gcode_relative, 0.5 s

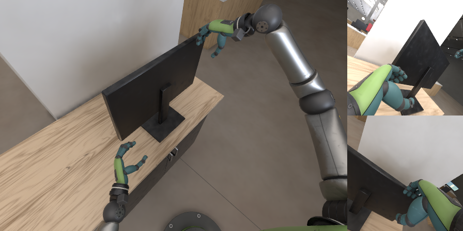R 704 -220 1298, 21 7 -97, 93 28 22, 59, tips 15 10 124, 21 83 126, 4 84 125, -12 85 122, -28 86 109. L 552 145 1022, 33 -93 -17, -92 -28 -27, 57, tips 15 -11 124, 21 -82 126, 4 -83 125, -12 -84 122, -27 -86 109. Camera 289 216 1689, 43 -35 -83, -50 -86 11

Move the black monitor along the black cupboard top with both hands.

T1 G91 G1 X45.0 Y-15.7 Z11.2 A0.7 B-1.9 C0.5 S59.0
T2 G91 G1 X42.8 Y-90.6 Z-71.1 A-8.1 B5.0 C7.7 S57.0
